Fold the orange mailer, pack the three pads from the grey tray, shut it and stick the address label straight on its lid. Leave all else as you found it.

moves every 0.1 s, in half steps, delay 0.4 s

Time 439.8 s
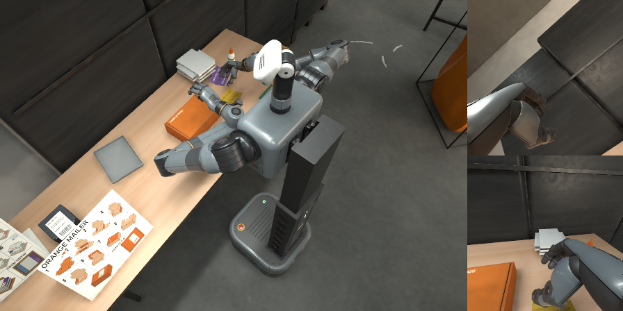C559 R476789533448582475457500590052t517513623i527581625m506581625r484581621e602740516 L448766488430550551541587471031t517477624i526429625m506430625r485429621e426760395

R503498514506484500500e503520490
R503496518508484501500e505522488
R505494520508482501500e505528484
R508492524508480503500e505532482
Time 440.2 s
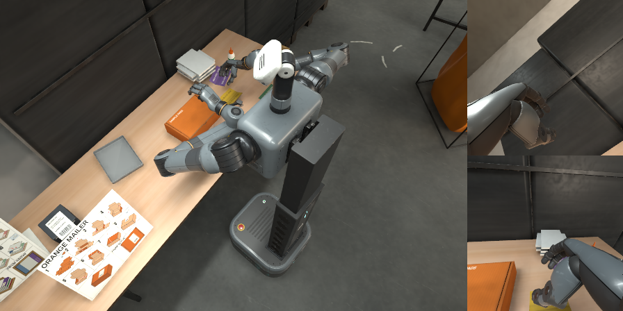C559 R476789534451583474450499587052t517513623i527581625m506581625r484581621e602742516 L448766488430550551541587470031t517477624i526429625m506430625r485429621e426760395

R512492527510480505500e506534478
R516490531515480509500e508532475
R520490535517480511500e508532473
R525488536517480513500e508536469
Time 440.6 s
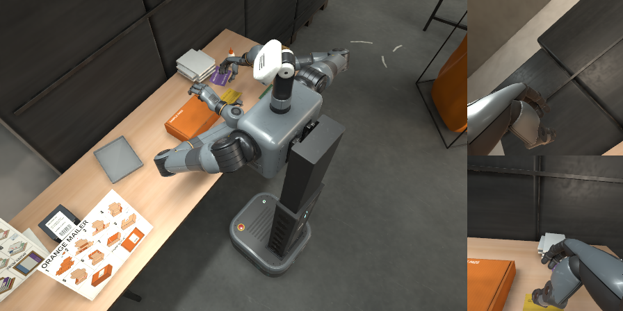C559 R477789538454584472441494580052t517513623i527581625m506581625r484581621e603747513 L448766488430550551541587471031t517477624i526429625m506430625r485429621e426760395

R531486540521484515500e508534467
R535484544523486516500e510532465
R541484547525490518500e510532463
R547484549529494520500e511528461
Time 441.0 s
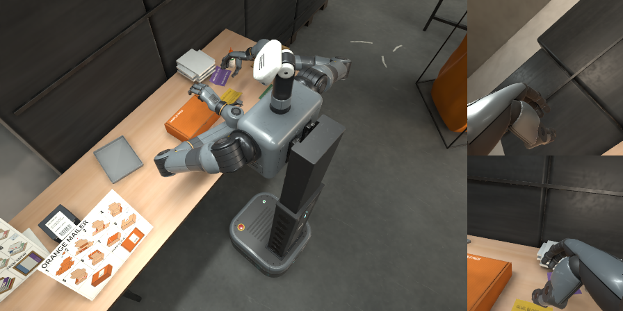C559 R481786546453584474429481568052t517513623i527581625m506581625r484581621e605754508 L448766488430550551541587470031t517477624i526429625m506430625r485429621e426760395

R554486551531498520500e511526461
R558484552531500518500e509524461
R562484552531504516500
R565484548533508514500
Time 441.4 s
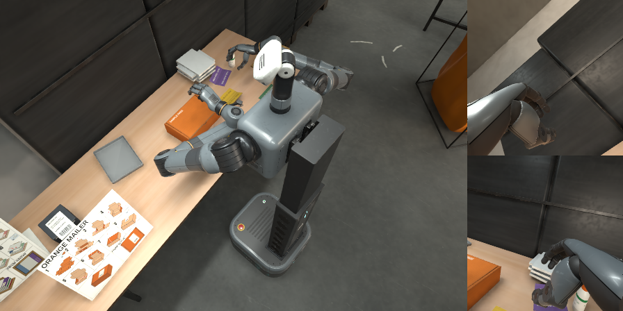C559 R489783556443581484427460556052t517513623i527581625m506581625r484581621e607762500 L448766488430550551541587470031t517477624i526429625m506430625r485429621e426760395

R567488546533510514500e509518461
R567488542529512512500e510512467
R567488538527514508500e508510469
R562488534524514506500e506510472
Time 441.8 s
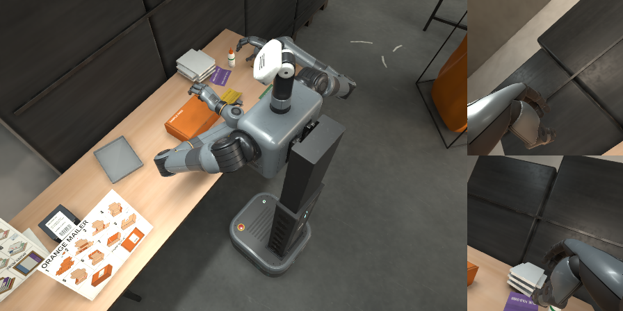C559 R502779568433574503435439545052t517513623i527581625m506581625r484581621e609767492 L448766488430550551541587470031t517477624i526429625m506430625r485429621e426760395

R556490528522514505500e504508476
R548494523518512503500e504506478
R539494515514510503500e503504484
R529496512510508501500e503502488
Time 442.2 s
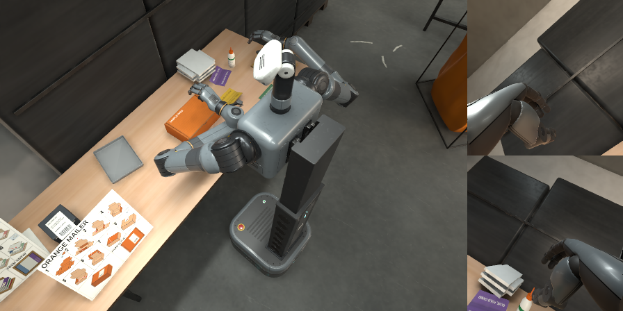C559 R516776577429565525444425536052t517513623i527581625m506581625r484581621e611770484 L448766488430550551541587470031t517477624i526429625m506430625r485429621e426760395

R517498507e502502494
R506500504502502500500e500500498
hold
hold
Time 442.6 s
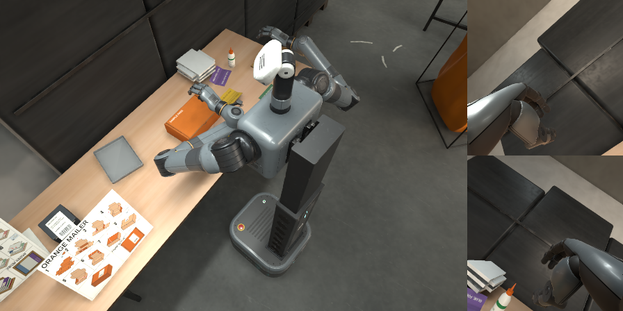C559 R525774582430560538449420531052t517513623i527581625m506581625r484581621e612772479 L448766488430550551541587471031t517477624i526429625m506430625r485429621e426760395

hold
hold
B500500503
B500500509
B500500517
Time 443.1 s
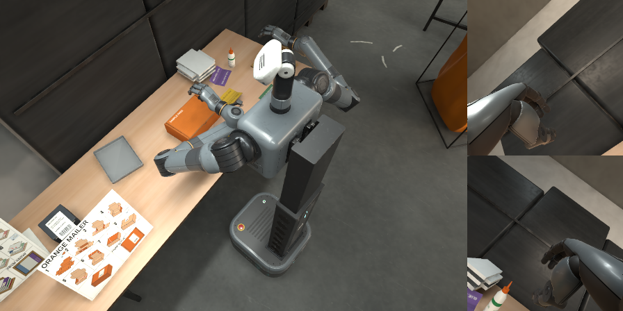C559 R528774583431559541449419530052t517513623i527581625m506581625r484581621e612772478 L448766488430550551541587471031t517477624i526429625m506430625r485429621e426760395

B500500525
R496498498 L498500498 B500500532
B500500538
B500500544
L500500498 B500500551
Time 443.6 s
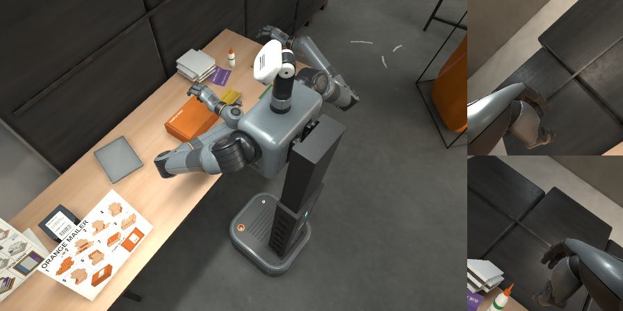C559 R524774583430559540449419529052t517513623i527581625m506581625r484581621e610772480 L446766486429550549541587471031t517477624i526429625m506430625r485429621e426760392

B500500557
R498500498 L498500498 B500500562
B500500566
B500500571
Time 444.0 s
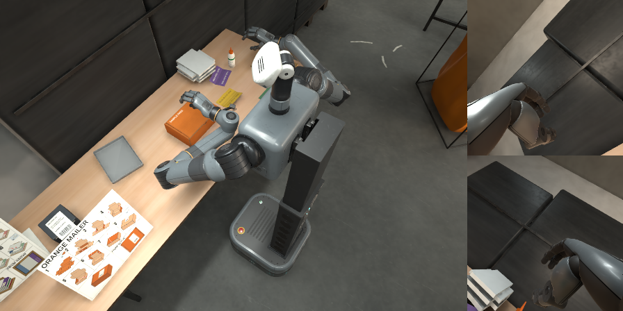C559 R504774580426559532446419523052t517513623i527581625m506581625r484581621e602772487 L438766475424550541544587476031t517477624i526429625m506430625r485429621e428760380

R498500500 B500500574
B500500578
L501500498 B500500581
R501500498500498500500 B500500584
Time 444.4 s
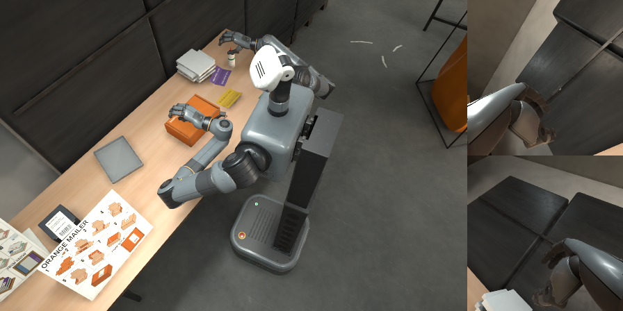C559 R472774571421559518443419513052t517513623i527581625m506581625r484581621e586772498 L426766456418550527548587485031t517477624i526429625m506430625r485429621e434760360

B500500585
B500500585
B500500585
B500500585
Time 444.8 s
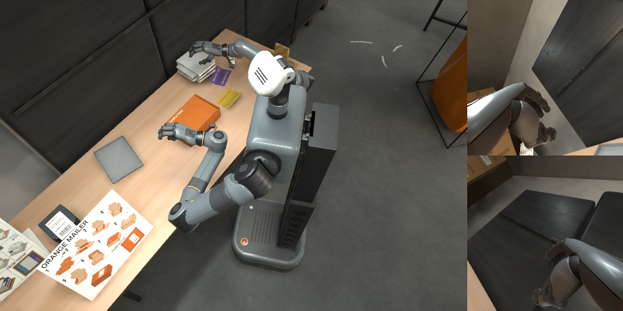C559 R436774552419559499441419499052t517513623i527581625m506581625r484581621e563772506 L418766429414550507550587496031t517477624i526429625m506430625r485429621e447760338

B500500584
B500500582
B500500580
B499500576
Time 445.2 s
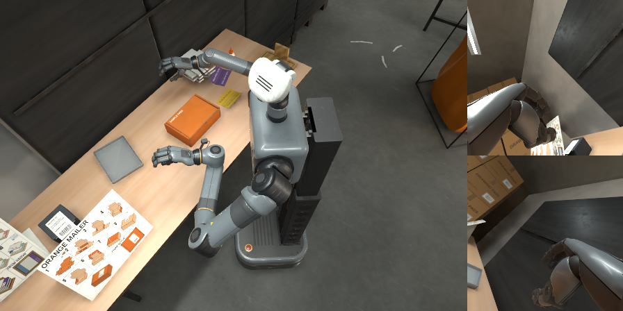C559 R406774525422559480443419486052t517513623i527581625m506581625r484581621e537772509 L415766402414550488550586507031t517477624i526429625m506430625r485429621e467760317

B499500572
B500500567
R501498502 B501500563
B500500557
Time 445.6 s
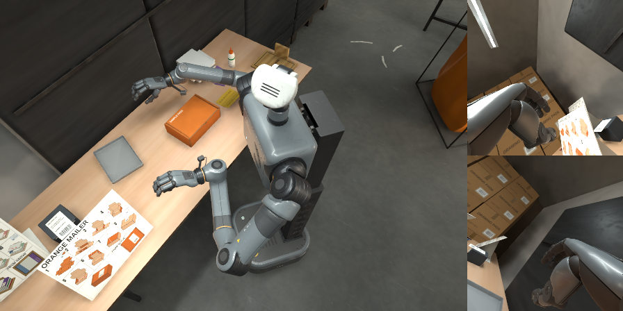C559 R381774489429559462448419472052t517513623i527581625m506581625r484581621e511772506 L420766372420550467546586519031t517477624i526429625m506430625r485429621e491760303

B500500551
L501498502 B500500545
R503500503 B500500539
B500500532
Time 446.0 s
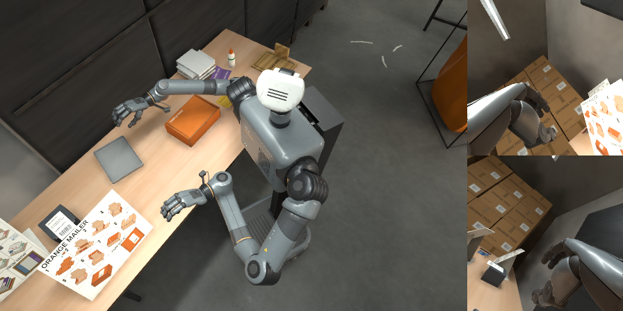C559 R366774450440559446456419461052t517513623i527581625m506581625r484581621e491772499 L431766345430550449541587529031t517477624i526429625m506430625r485429621e513760295

R500500502500502500500 B500500524
L498500500 B500500517
R501500504 L498500502 B500500510
B501500504
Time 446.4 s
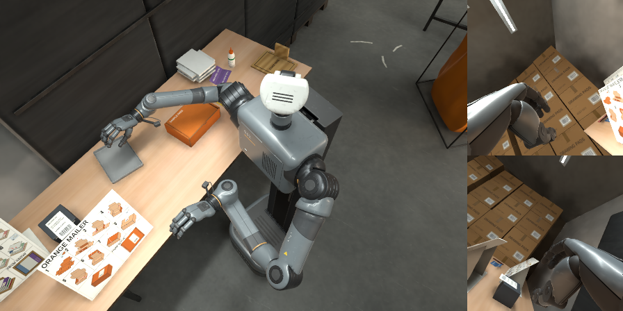C559 R361774428447559439461419456052t517513623i527581625m506581625r484581621e479772491 L440766332437550441537587534031t517477624i526429625m506430625r485429621e529760293

B509500500
B523500500
B537500500
B548500500
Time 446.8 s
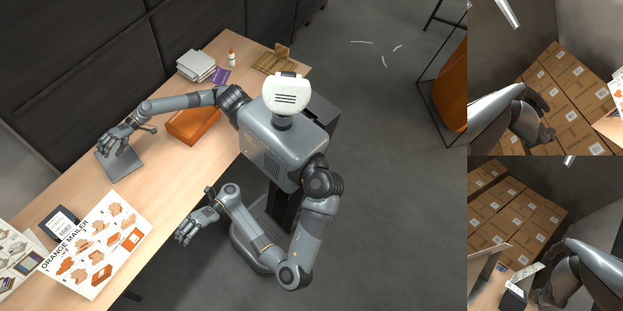C559 R360774416451559436464419453052t517513623i527581625m506581625r484581621e474772488 L445766326441550437534587537031t517477624i526429625m506430625r485429621e535760293

B556500500
B560500500
B560500500
B557500500
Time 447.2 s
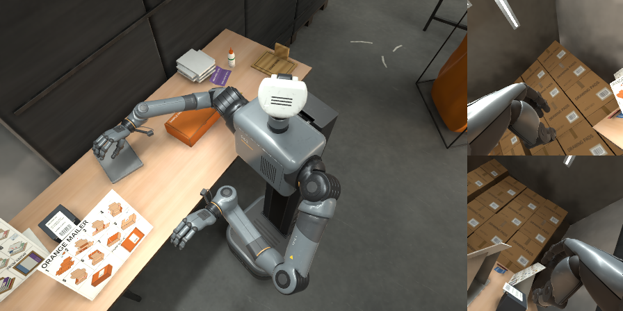C559 R355773411451558435465419454052t517513623i527581625m506581625r484581621e467772482 L440765321441550436533587536031t517477624i526429625m506430625r485429621e529760287

B550500501
B541500501
B528500500
R505496505 B514500500
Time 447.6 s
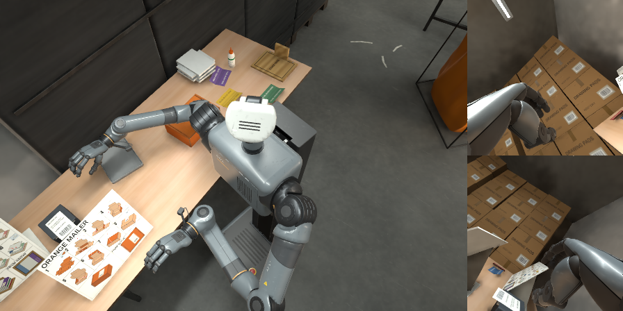C559 R334774393451559436464419453052t517513623i527581625m506581625r484581621e449772465 L419766303442550436534586537031t517477624i526429625m506430625r485429621e510760270

hold
hold
hold
hold
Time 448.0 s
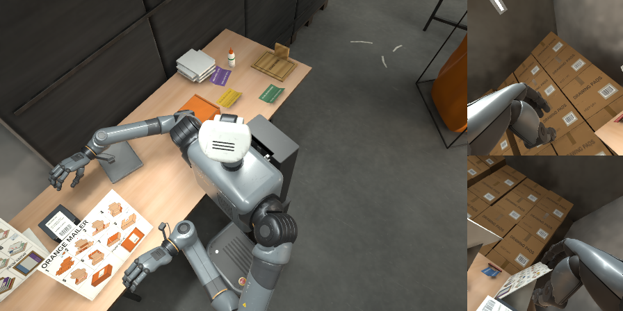C559 R321775380452559436464419453052t517513623i527581625m506581625r484581621e435772453 L406767291442551436534586537031t517477624i526429625m506430625r485429621e497760258

hold
hold
hold
hold
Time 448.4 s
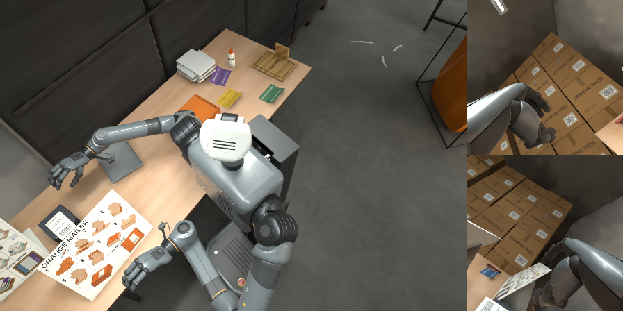C559 R321774381451559435465419453052t517513623i527581625m506581625r484581621e434772452 L406766291441550436534587537031t517477624i526429625m506430625r485429621e496760258

hold
hold
E497500
E483500
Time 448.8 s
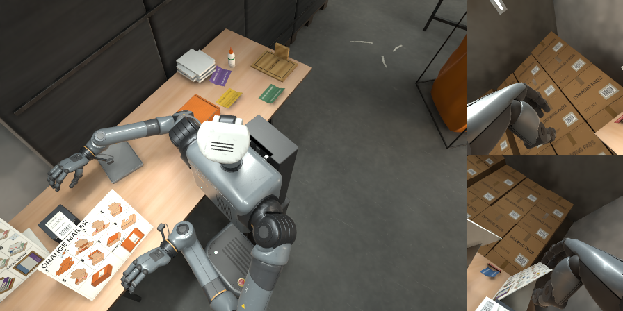C559 R320774380451559436464419453052t517513623i527581625m506581625r484581621e434772452 L406766290442550436534586537031t517477624i526429625m506430625r485429621e496760258

E456500
E424500
E393500
E368500
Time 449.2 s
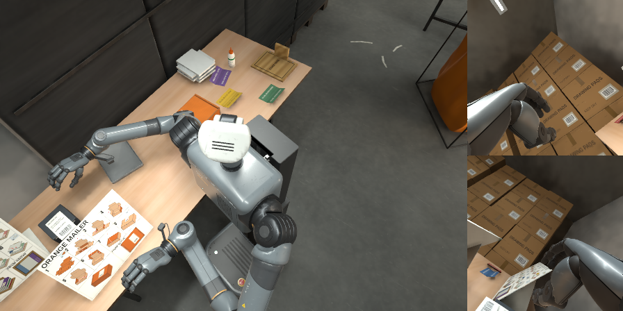C559 R320774380451559436464419453052t517513623i527581625m506581625r484581621e434772452 L406766290442550436534587537031t517477624i526429625m506430625r485429621e496760258

E353500
E348500
E354500
E371500
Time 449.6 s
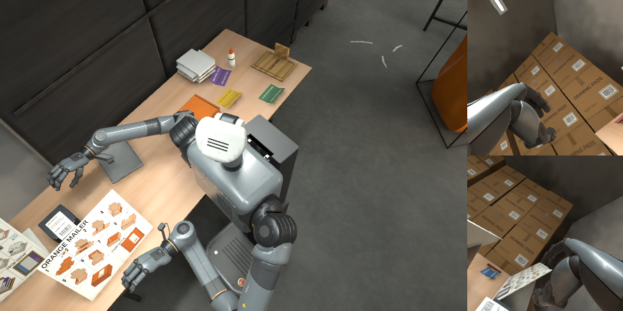C559 R320774380451559435464419453052t517513623i527581625m506581625r484581621e434772452 L406766290442550436534587537031t517477624i526429625m506430625r485429621e496760258

E398500
E432500
hold
hold
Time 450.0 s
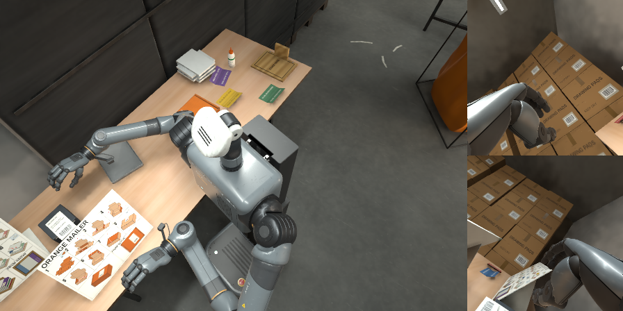C559 R320774380451559435464419453052t517513623i527581625m506581625r484581621e434772452 L406766290442550436534587537031t517477624i526429625m506430625r485429621e496760258

hold
hold
hold
hold
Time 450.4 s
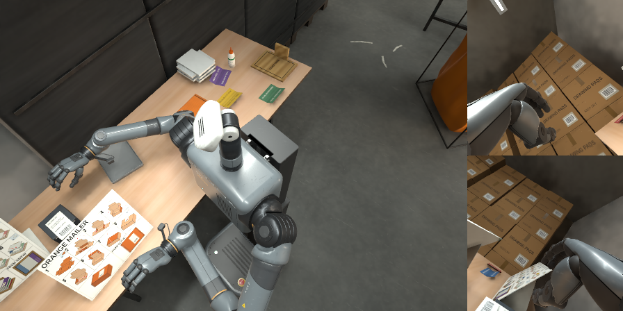C559 R320774380451559435464419453052t517513623i527581625m506581625r484581621e434772452 L406766290442550436534587537031t517477624i526429625m506430625r485429621e496760258

hold
R503516492t500503500i500499500m500499500r500498500
R508536485498500502500t501508500i500496500m500498500r500495500
R513558475496500504500t500504500i500495500m500495500
R513574467496498504500t500507500m500497500r500495500
R516584461496498504500t499500500r500498500e518544445
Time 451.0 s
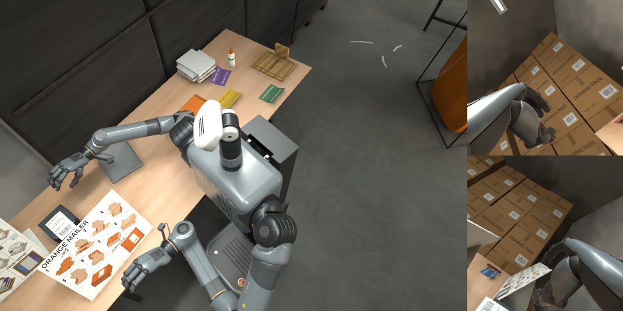C559 R320774380451559435464419453052t517513623i527581625m506581625r484581621e434772452 L406766290442550436534587537031t517477624i526429625m506430625r485429621e496760258

R516586459496500504500t500503500i500495500m500495500r500495500e516540443
R512582463496500504500t500503500e510536443
R505572466496498504500i500496500m500495500
R497562472496500502500t501506499i500497499m500498499
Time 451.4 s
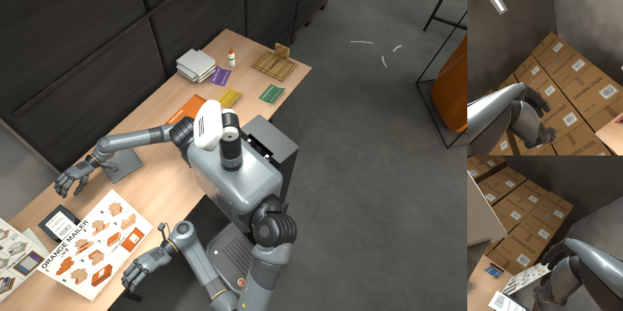C559 R322786375451556434466417455042t517518623i526577625m506577625r485576621e437779445 L406766290442550436534587537031t517477624i526429625m506430625r485429621e496760258

R492552475496500502500t501512498i499493499m500497499r500499500
R494542481t500501500i500499500m500499500
R495530485t500504500i500497500m500497500
R497516492500500500500t499494502i500503501m500500501
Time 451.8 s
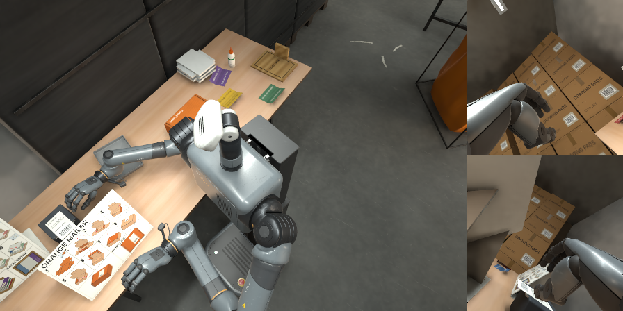C559 R325801368449553432469415458035t517521623i526572625m506573625r485572621e439787432 L406766290442550436534587537031t517477624i526429625m506430625r485429621e496760258

Rt500495501
hold
hold
hold
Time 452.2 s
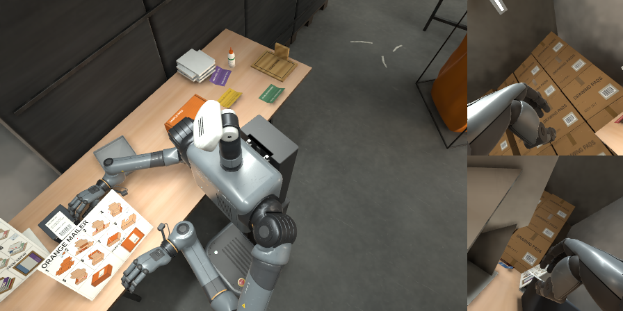C559 R323813362449550430470414460025t517527623i525568624m506570624r485571621e437790424 L406766290442550436534586537031t517477624i526429625m506430625r485429621e496760258

hold
R500500502
R502498504
hold
R500500500
hold
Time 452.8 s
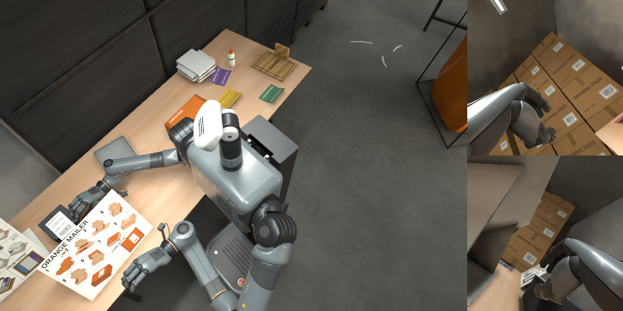C559 R323813362449550430470414460031t517523624i526570625m506570625r485571621e437791423 L406766290442550436534587537031t517477624i526429625m506430625r485429621e496760258

R498500498
R493500491498500502500
R488502481
R485502474498500502500
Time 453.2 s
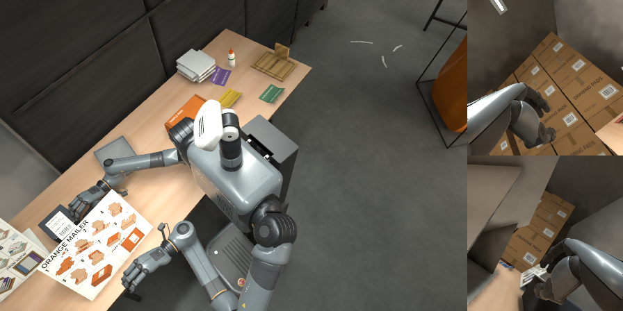C559 R323813362449550430470414460031t517522624i526570625m506570625r485571621e437791424 L406766290442550436534587537031t517477624i526429625m506430625r485429621e496760258

R483502474498500504500
R481502472496500504500
R483502474t500504500i500497500m500497500r500497500
R484502478498500502500t500505499m500498499r500495500e481498488
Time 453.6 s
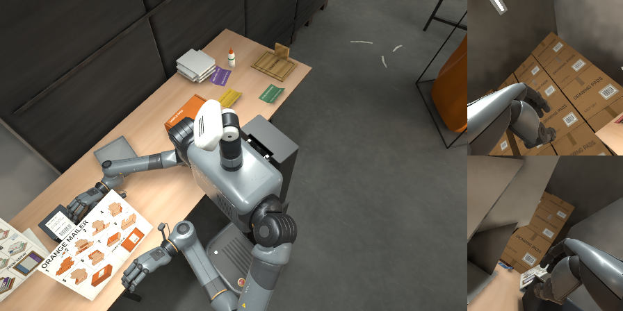C559 R321813360448549430471413461031t517522624i526570625m506570625r485571621e435791422 L406766290442550436534587537031t517477624i526429625m506430625r485429621e496760258

R488502483498500502500t501514497i499492498m500496499
R493500489t500501500i500499500m500499500
Rt500507499i500495499m500497500
Rt499496502i500501501m500499501
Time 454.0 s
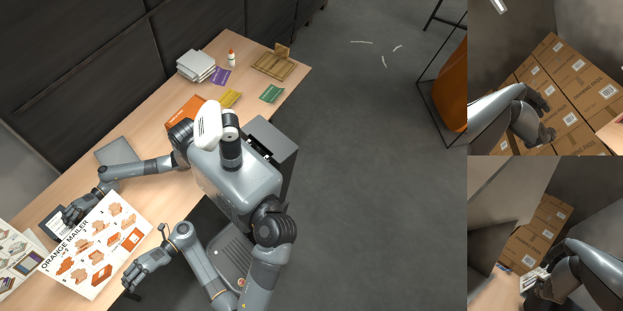C559 R318814354448547429472411463030t517523624i526570625m506570625r485570621e431791416 L406766290442550436534587537031t517477624i526429625m506430625r485429621e496760258

Rt500502500i500498500m500499500r500495500
Rt501511497i499493499m500496499r501494500
Rt500503500i500496500m500495500r500496500
Rt500501501i500497500r500494500
Rt499498502i500498501m500496501r500495500
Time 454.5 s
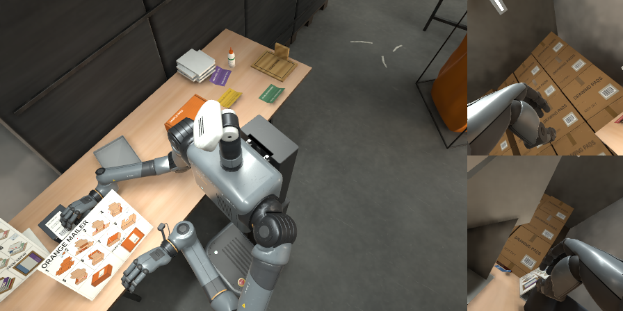C559 R316814352447545428473411464017t517532623i525564624m506566624r486566621e429791415 L406766290442550436534587537031t517477624i526429625m506430625r485429621e496760258

Rt500502501i500496501m500495500r500494500
Rt500504500i500496500m500494500r501494500
Rt500505500i499494500m500494500
Rt500505500i499494500m500494500
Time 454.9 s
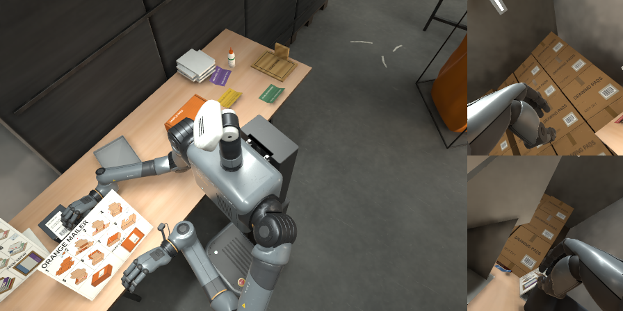C559 R316814352447545428473411464009t517535623i525560624m506562625r486560621e429791415 L406766290442550436534587537031t517477624i526429625m506430625r485429621e496760258

Rt500505500
Rt501511496i500494497m500497498r500497499
Rt503522490i499489494m500495496r500495498
Rt504529485i499485491m500492494r500494497
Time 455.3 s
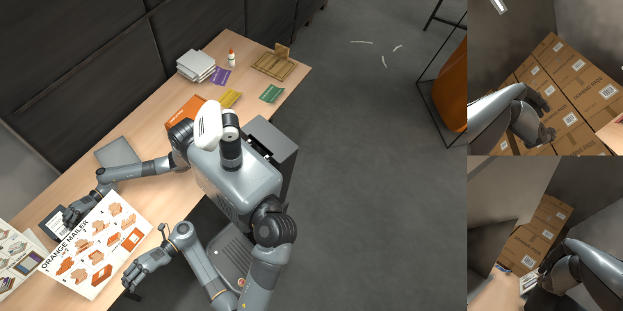C559 R316814352447545428473411464001t517538624i524555625m506555625r487553621e429791415 L406766290442550436534587537031t517477624i526429625m506430625r485429621e496760258

Rm500492495
Rt504526487i499482492m500491496
R502500502t504525488
R502492502
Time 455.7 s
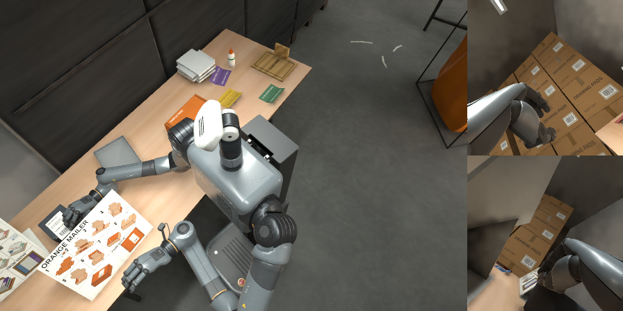C559 R316814352447545428473411464000t517539624i524553625m506554625r487553622e429791415 L406766290442550436534587537031t517477624i526429625m506430625r485429621e496760258

R500482504
R497468506
R497456508498502502500
R497446510
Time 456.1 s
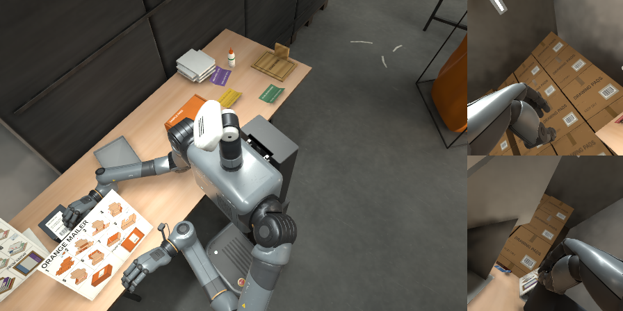C559 R316813352447545428473411464000t517542623i524553625m506553624r487552621e428791415 L406766290442550436534587537031t517477624i526429625m506430625r485429621e496760258

R497438508496500504500
R497434508496500504500
R497428512494500503500e497490528
R500420524493500505500
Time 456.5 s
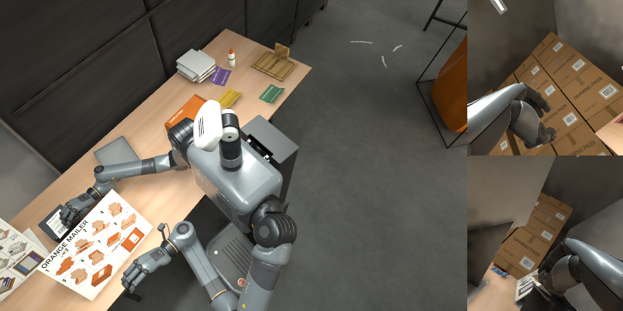C559 R315807353447545428473411464000t517542623i524553625m506552624r487551620e429791417 L406766290442550436534587537031t517477624i526429625m506430625r485429621e496760258

R504414537493500505500
R506414541493500505500
R506424537493498505500
R503444526494500503500e500490524
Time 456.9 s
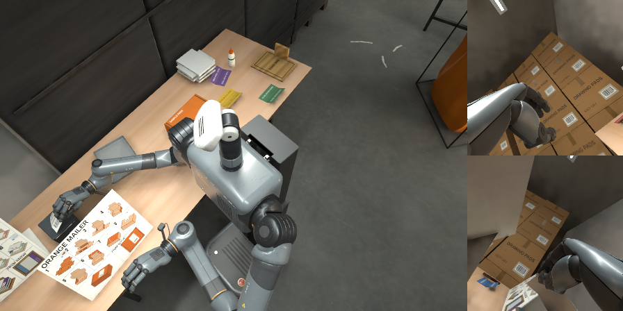C559 R314793355446541427475409467000t517542623i524553625m506552624r487551620e430789422 L406766290442550436534587537031t517477624i526429625m506430625r485429621e496760258

R502464516496500502500
R501484508
hold
R500500500
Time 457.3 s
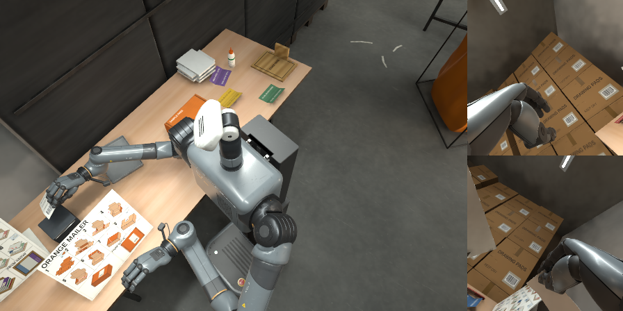C559 R316775363445536425479407471000t517542623i524553625m506552624r487551620e431787429 L406766290442550436534587537031t517477624i526429625m506430625r485429621e496760258

hold
R502498500500500502500
R508490503498500502500
R517478508496500504500
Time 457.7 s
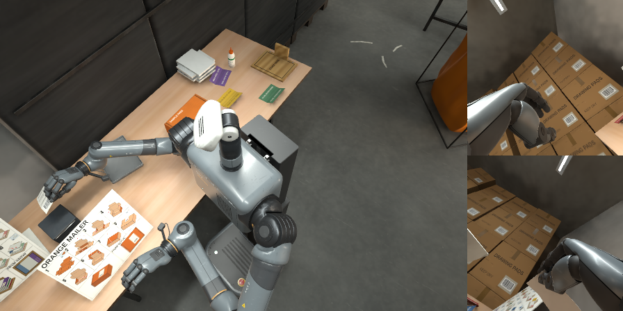C559 R316770365444534424479406473000t517542623i524553625m506552624r487551620e431786432 L406766290442550436534587537031t517477624i526429625m506430625r485429621e496760258

R529464515493500505500
R536454518493500505500
R539452516493500505500
R535456514493500505500
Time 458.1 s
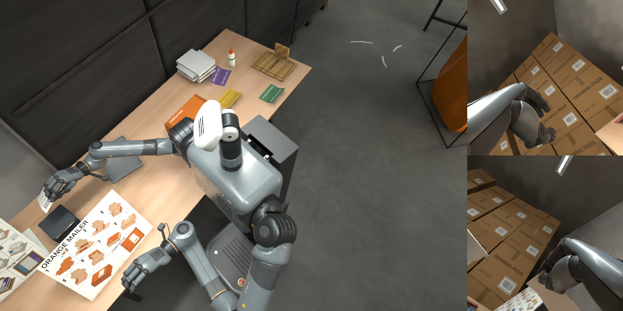C559 R317769365444533424480406473000t517542623i524553625m506552624r487551620e431786432 L406766290442550436534587537031t517477624i526429625m506430625r485429621e496760258

R525468511494500503500
R515480508496500504500
R508490503
hold
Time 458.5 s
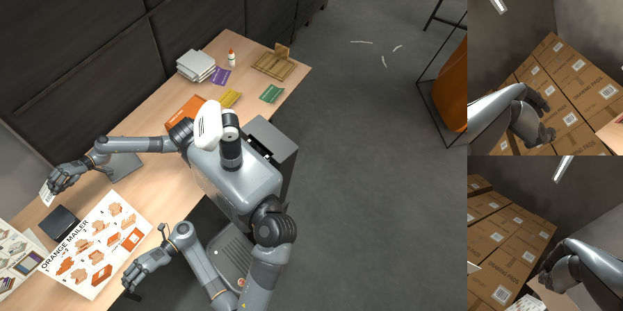C559 R324760369443528423484404477000t517542623i524553625m506552624r487551620e437786434 L406766290442550436534587537031t517477624i526429625m506430625r485429621e496760258

hold
B499500500
B493500500
B482500500
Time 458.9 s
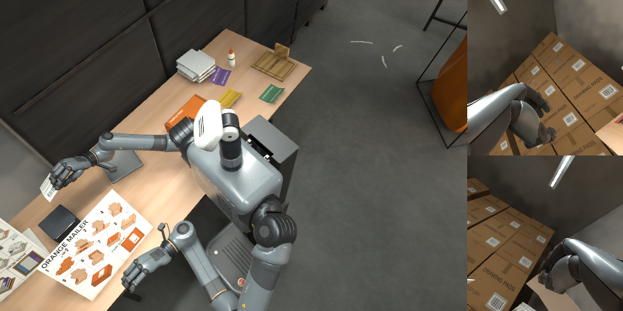C559 R328755371442524422486403480000t517542623i524553625m506552624r487551620e441787434 L406766290442550436534587537031t517477624i526429625m506430625r485429621e496760258

B468500500
B456500499
B447500499
B441500500
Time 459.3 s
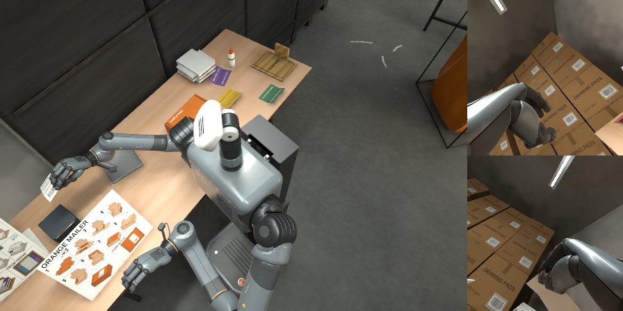C559 R328756371442524422486403480000t517542623i524553625m506552624r487551620e441787435 L406767291442550436534586537031t517477624i526429625m506430625r485429621e497760259

B438500500
B438500500
B441500500
B447500500
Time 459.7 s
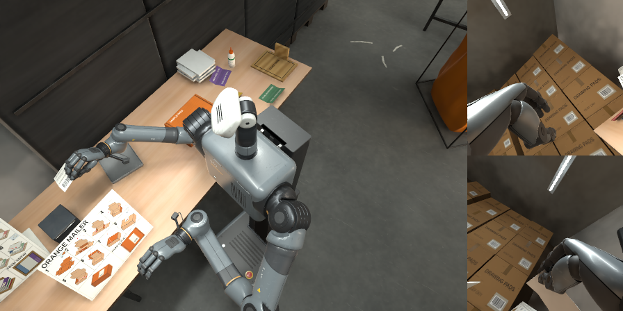C559 R341755383442524422486403480000t517542623i524553625m506552624r487551620e455787446 L420766303442550436534586537031t517477624i526429625m506430625r485429621e510760270

B456500500
B467500500
B480500500
hold
